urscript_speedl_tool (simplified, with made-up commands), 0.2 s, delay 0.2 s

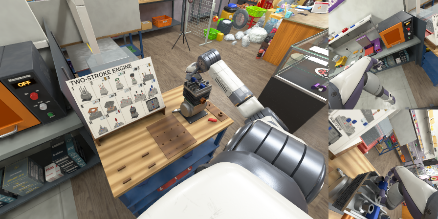R 169 491 680, 29 94 20, -57 0 82, 14, tips 17 28 105, 18 69 106, 7 45 63, -10 43 56, -22 42 51. L -575 211 -156, 12 98 12, 70 0 -71, 96, tips 15 12 123, 21 -106 124, 4 -106 125, -13 -107 122, -28 -104 102. Base. Head -44 47. Camera 725, 0 73 68, 100 0 0

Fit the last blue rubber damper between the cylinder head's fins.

right: speedl(in_tool([-0.007, 0.002, -0.030, 0.00, 0.65, 0.06]), a=5)
right: rq_move(212)
right: set_thumb([0.000, -0.005, 0.000])
right: set_index([0.003, -0.007, -0.001])
right: set_middle([0.000, -0.005, 0.018])
right: set_ring([0.003, -0.004, 0.013])
right: set_little([-0.002, -0.005, 0.005])
left: speedl(in_tool([0.000, 0.000, 0.000, 0.00, 0.00, 0.00]), a=5)
left: rq_move(0)
left: set_thumb([0.000, 0.000, 0.000])
left: set_index([0.000, 0.000, 0.000])
left: set_middle([0.000, 0.000, 0.000])
left: set_ring([0.000, 0.000, 0.000])
left: set_little([0.000, 0.000, 0.000])
set_base([0.000, 0.000, 0.00])
set_head([0.00, 0.00])
